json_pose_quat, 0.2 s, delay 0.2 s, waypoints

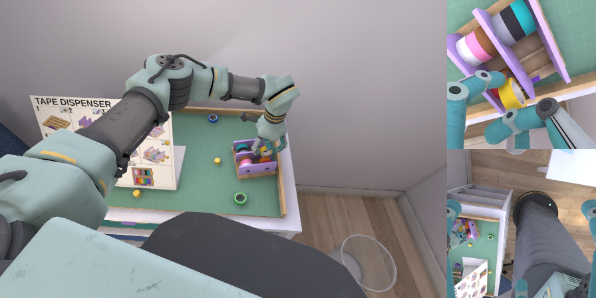R 333 -334 543, 0 0 -100, -99 11 0, 142, tips 0 -82 147, 71 41 147, -71 41 147. L 560 30 99, 2 2 -100, 89 46 3, 44, tips 0 -29 102, 27 -15 147, -28 -14 147. Base. Head 19 53. Camera 96 22 682, 56 20 -80, 32 -95 0
{"right": {"position": [0.333, -0.334, 0.543], "rotation": [0.001, 0.669, -0.743, -0.002], "gripper": 0.142, "thumb": [0.000, -0.082, 0.147], "index": [0.071, 0.041, 0.147], "middle": [-0.071, 0.041, 0.147]}, "left": {"position": [0.560, 0.030, 0.099], "rotation": [0.005, 0.520, 0.854, 0.014], "gripper": 0.044, "thumb": [0.000, -0.029, 0.102], "index": [0.027, -0.015, 0.147], "middle": [-0.028, -0.014, 0.147]}, "base": [0.000, 0.000, 0.000], "head": [0.330, 0.927]}

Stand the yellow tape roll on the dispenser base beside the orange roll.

{"right": {"position": [0.333, -0.333, 0.543], "rotation": [0.003, 0.667, -0.745, -0.005]}, "left": {"position": [0.562, 0.032, 0.085], "rotation": [0.037, 0.519, 0.852, 0.061], "gripper": 0.041, "thumb": [0.000, -0.028, 0.102], "index": [0.025, -0.014, 0.146], "middle": [-0.025, -0.014, 0.146]}, "base": [0.000, 0.000, 0.001], "head": [0.332, 0.927]}
